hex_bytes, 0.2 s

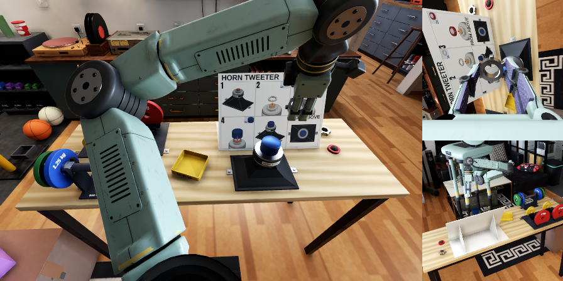R 221 255 392, 24 88 40, -16 44 -88, 50. Base. Camera 1351, 0 70 72, 100 0 0

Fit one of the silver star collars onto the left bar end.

800800800800800800A5381E87681E
